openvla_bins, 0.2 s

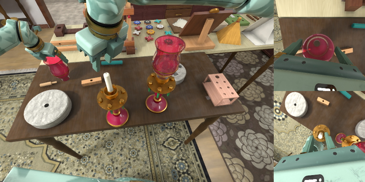R -98 -81 378, -26 40 88, 61 -63 47, 36. L -430 -163 695, 5 29 96, 99 9 -8, 110. Base. Camera 600, 0 -60 -80

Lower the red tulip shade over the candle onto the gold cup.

128 128 128 128 128 128 84 128 128 128 128 128 128 241 128 128 128
